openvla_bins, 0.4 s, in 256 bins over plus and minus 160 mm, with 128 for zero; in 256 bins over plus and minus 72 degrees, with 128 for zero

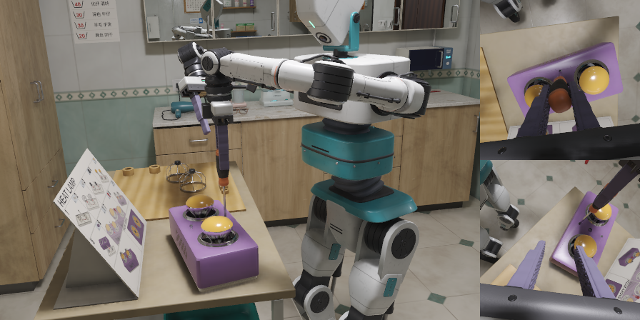R -76 -91 1353, 31 92 -24, -76 9 -65, 50. L -44 7 1184, 5 95 31, 17 30 -94, 31. Base. Camera 625, -4 -95 -30

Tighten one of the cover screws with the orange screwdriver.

128 128 128 128 128 128 99 127 121 126 126 89 116 1 128 128 128
